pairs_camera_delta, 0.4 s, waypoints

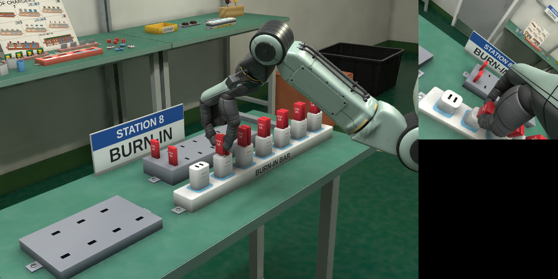R 25 3 1111, 2 93 38, -69 -26 67, 8, tips 19 36 148, 21 74 150, 8 54 76, -14 51 68. Camera 540, -3 -93 -38

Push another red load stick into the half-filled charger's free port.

position x=+0 y=+11 z=+4 rotation rx=-0.2 ry=+0.2 rz=-0.5 grip=-8 thumb thumb_x=+2 thumb_y=+16 thumb_z=-5 index index_x=+3 index_y=-14 index_z=-5 middle middle_x=+0 middle_y=-1 middle_z=+1 ring ring_x=+0 ring_y=+0 ring_z=+0
